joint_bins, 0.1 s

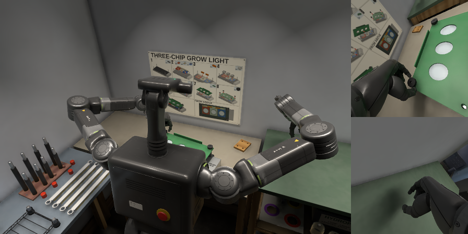R joints 127 51 -126 82 -108 79 -88, 597 -452 152, 0 0 -100, 48 -88 0, 20, tips 15 22 124, 15 72 126, 6 43 74, -10 40 66, -21 39 60. L joints 123 61 -121 108 105 -40 -12, 502 219 102, 0 0 -100, -62 78 0, 18, tips 15 -23 124, 16 -71 125, 6 -43 72, -10 -41 65, -22 -40 57. Torso joints 189. Base. Camera -460 -323 896, 76 37 -54, 39 -92 -7

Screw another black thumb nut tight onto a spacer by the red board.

128 128 128 128 128 128 128 53 128 128 128 128 128 128 128 128 128 128 128 128 128 128 128 130 128 127 137 96 122 180 49 128 128 128 128 128 128 128 128 129 128 128 128 128 128 128 128 128 128 128
